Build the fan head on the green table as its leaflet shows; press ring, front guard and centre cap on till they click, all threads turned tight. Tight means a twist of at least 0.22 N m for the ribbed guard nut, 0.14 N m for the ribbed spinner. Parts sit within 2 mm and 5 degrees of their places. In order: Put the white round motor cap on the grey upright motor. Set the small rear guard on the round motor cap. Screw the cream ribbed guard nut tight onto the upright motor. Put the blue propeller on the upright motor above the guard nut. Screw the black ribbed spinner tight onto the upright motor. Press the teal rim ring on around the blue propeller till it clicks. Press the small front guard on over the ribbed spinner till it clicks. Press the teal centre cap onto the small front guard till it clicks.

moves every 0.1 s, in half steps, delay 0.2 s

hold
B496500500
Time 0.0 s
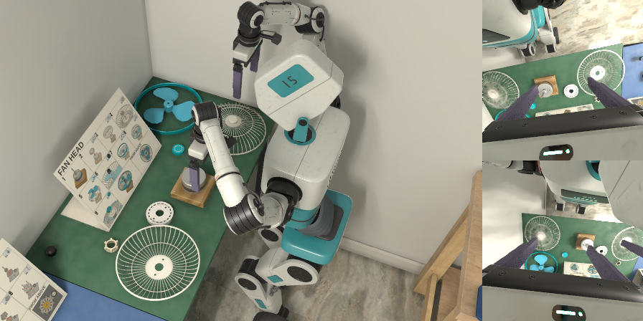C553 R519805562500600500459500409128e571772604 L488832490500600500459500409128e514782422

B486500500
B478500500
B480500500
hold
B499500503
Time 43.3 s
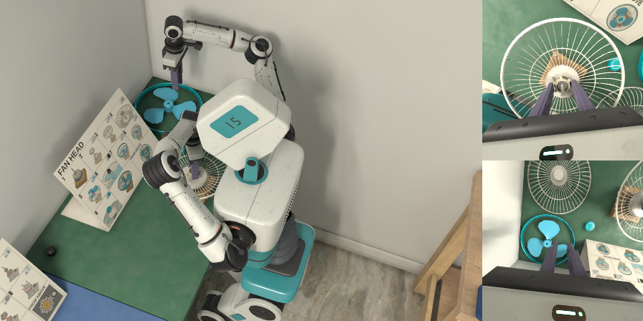C553 R459855609500600500470500404024e531806605 L476883529500600500480500598046e460789460

L500500500500602500500
L500500500500602500500
L500500500500604500500
L500500500500604500500
L498500499500602500500
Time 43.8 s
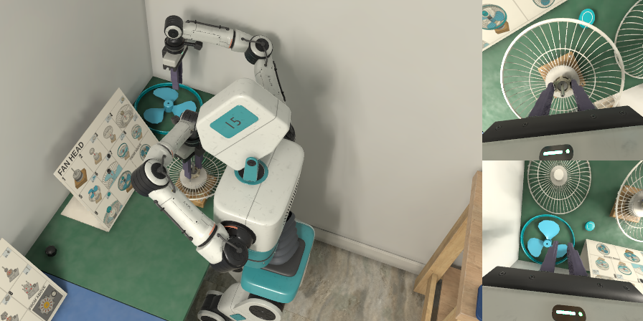C553 R459854609500600500470500404024e531806605 L476883529500600500570500571046e451798460

L498500499500602500500e483524500
L498500499500602500500
L498500499500602500500
L498500499500604500500
L498500499500604500500
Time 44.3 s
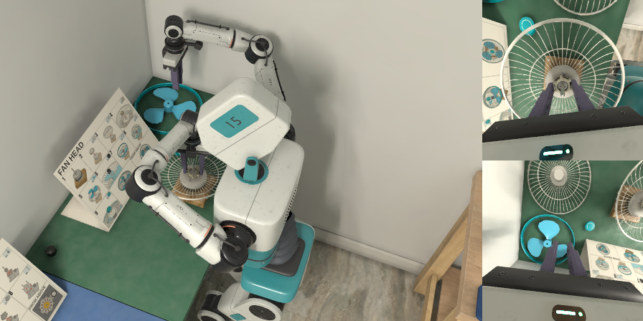C553 R459854609500600500470500404024e531806605 L476883529500600500598500480046e446806461

L498500499500602500500
L498500499500602500500
L498500499500604500500
L498500499500604500500e495518502
L498500499500602500500
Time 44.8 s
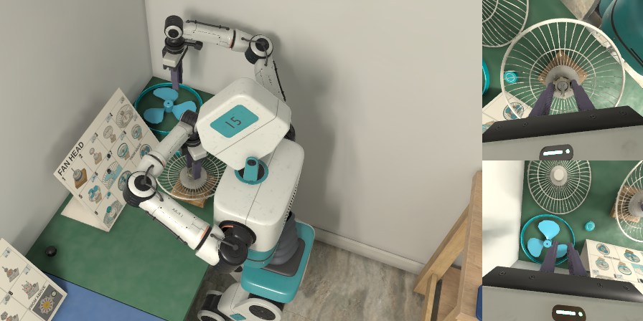C553 R459855609500600500470500404024e531806605 L476883529500600500546500411046e442814462

L498500499500602500500
L498500499500604500500
L497500501500604500500
L497500501500602500500
L497500501500602500500
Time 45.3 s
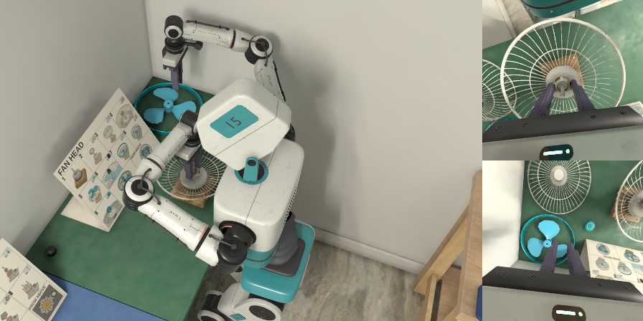C553 R459854609500600500470500404024e531806605 L476883529500600500442500419046e441820462

L497500501499600502500
L497500501499578502500
L497500501500550500500
L497500501500524500500
hold
